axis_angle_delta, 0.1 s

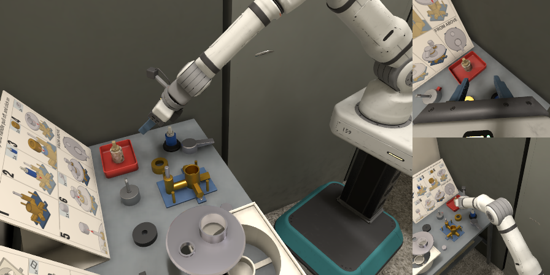R 701 -381 127, 41 -54 -73, -79 -61 0, 57. Base. Camera 975 290 633, -46 -63 -63, -80 60 -3

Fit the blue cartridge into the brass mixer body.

position: -5.4 2.4 -0.4; rotation: 0.04 0.14 -0.99 2.7
base: 0.0 0.0 0.0
